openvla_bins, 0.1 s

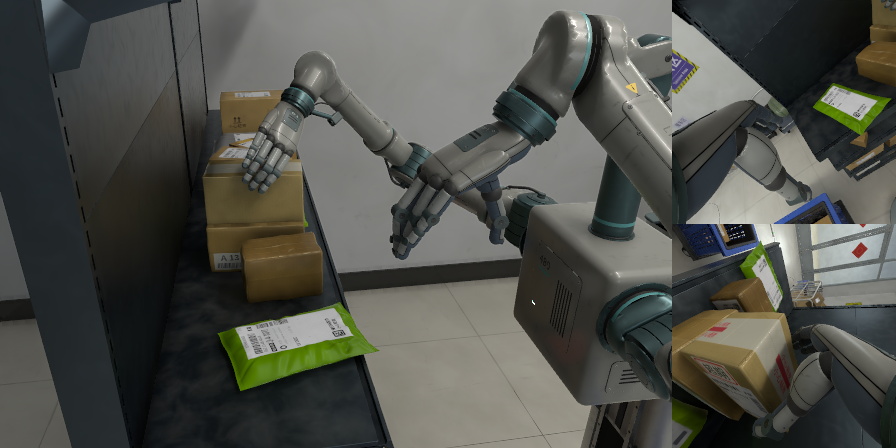R -143 -94 1024, -64 68 35, 8 51 -86, 93, tips 15 -20 117, 21 113 113, 4 113 118, -12 113 115, -28 107 95. L 123 14 609, 0 90 43, 99 -6 12, 93, tips 15 10 122, 21 -103 119, 4 -105 123, -13 -106 119, -28 -102 98. Camera 534, 0 -90 -43

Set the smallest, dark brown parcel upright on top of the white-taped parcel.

132 120 123 128 128 128 255 127 129 128 128 128 128 128 128 128 128 128 128 128 128 128 128 128 128 128 128 128 255 128 128 128 128 128 128 128 128 128 128 128 128 128 128 128
